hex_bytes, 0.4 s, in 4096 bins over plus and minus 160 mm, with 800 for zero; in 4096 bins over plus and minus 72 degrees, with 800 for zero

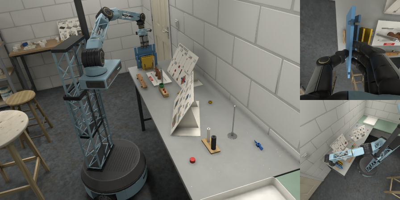R -148 810 2396, 4 99 -14, 26 -15 -95, 2, tips 0 -14 175, 30 12 178, 0 12 178, -30 12 178. Base. Camera 1034, -6 52 85, 99 11 0

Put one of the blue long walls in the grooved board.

8068A64B77FF7FE7F2FFF800800800800800800800800800800800800800800800
